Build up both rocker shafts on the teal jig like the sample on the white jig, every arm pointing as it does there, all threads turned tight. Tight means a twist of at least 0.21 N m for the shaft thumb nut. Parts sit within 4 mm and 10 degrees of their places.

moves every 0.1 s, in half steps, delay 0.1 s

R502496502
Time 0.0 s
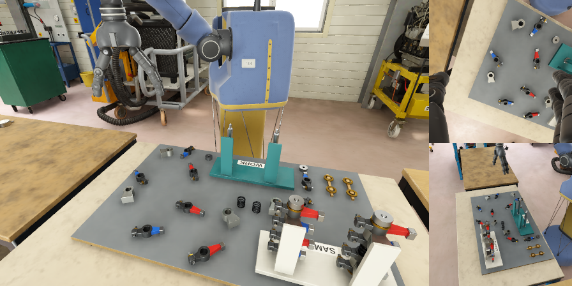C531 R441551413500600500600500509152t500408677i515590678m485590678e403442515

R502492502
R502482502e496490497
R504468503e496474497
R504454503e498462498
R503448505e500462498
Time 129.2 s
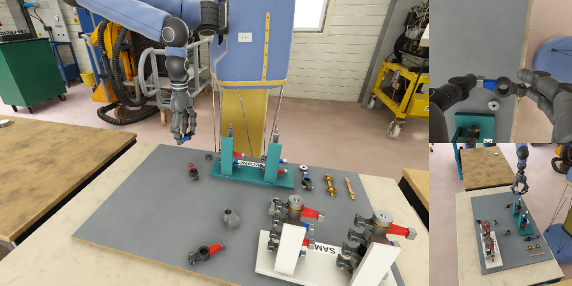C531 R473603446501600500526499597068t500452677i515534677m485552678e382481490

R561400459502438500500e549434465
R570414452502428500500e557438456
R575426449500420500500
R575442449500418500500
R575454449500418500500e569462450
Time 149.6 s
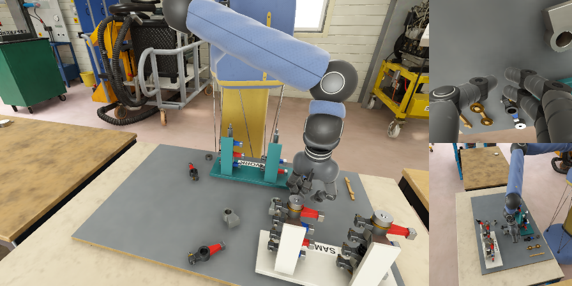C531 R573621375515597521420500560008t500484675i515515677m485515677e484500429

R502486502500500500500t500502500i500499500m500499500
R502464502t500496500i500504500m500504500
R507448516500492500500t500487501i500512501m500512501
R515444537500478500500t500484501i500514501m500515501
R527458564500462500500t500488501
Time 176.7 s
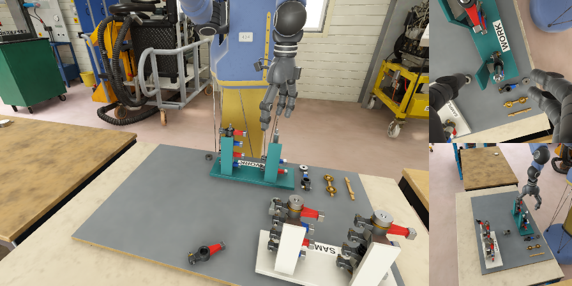C531 R552573410500600501558499582094t500436677i515553678m485553678e460445449

R577538490498416498500t500509500i500488486m500488487e582508477
R577540490498416498500t500509500i500488485m500488484e585512479
R577542490498416498500t500510497i500489490m500489489e587514482
R577548490498416500500t500512490i500497495m500491494e588516484
R577552490498416500500t500512486i500498498m500497498e592520485
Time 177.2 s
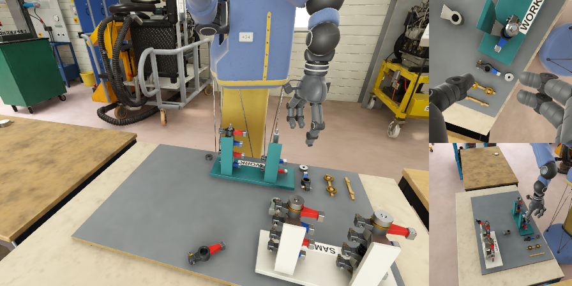C531 R573585407499600501480499598061t500450676i515533662m485534662e485446444

R577558490498416498500t500512484i500497499m500497499e592526487
R577564490498416498500t500510490e591530491
R573572491498418498500t500506497i500499500m500499500e581554483
R565580492498428498500t500498505i500498499m500497499e560578473
R550578495498446498500t500495503i500499500m500499500e536588470
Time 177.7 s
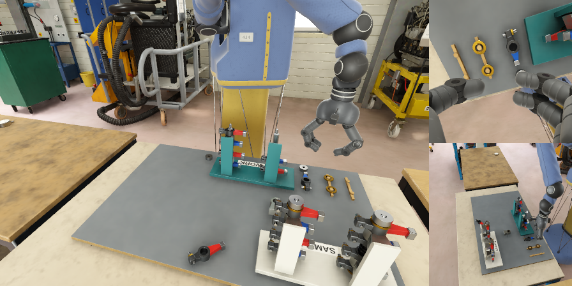C531 R594603404499600501415499553039t500467659i515529660m485529660e511454441

R527562499498470500500t500500498e517572477
R510536500496488499500t500503496m500501501
R504512503t500504497
Rm500501500
R500498502500500500500t500503500
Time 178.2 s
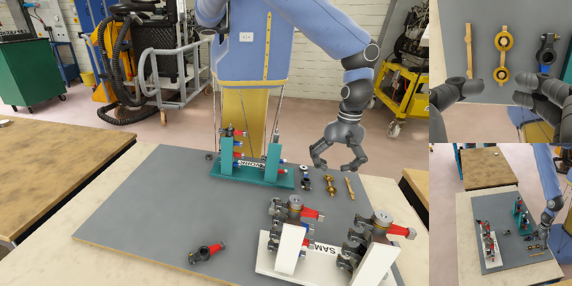C531 R601617403500600500404500528039t500467659i515528660m485528660e517468436

hold
hold
hold
R502520500
R500542500e497556483
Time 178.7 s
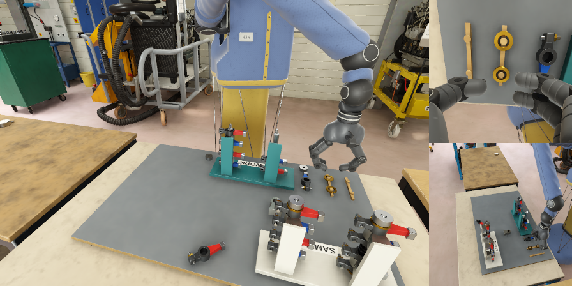C531 R601617403500600500404500528036t500470659i515528660m485529660e517468436

R500548502e486570479
R500538502
R502520502
hold
R502496502
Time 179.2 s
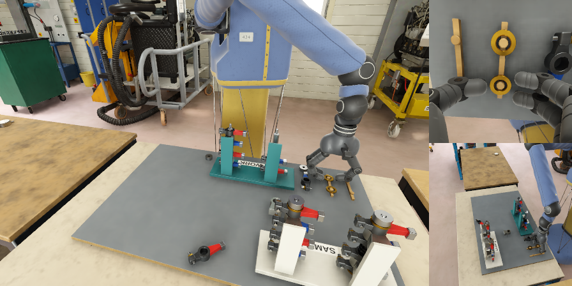C531 R601628403500600500404500528036t500470659i515528660m485529660e516479433

hold
hold
hold
Rt500505499i500495500m500495500
hold
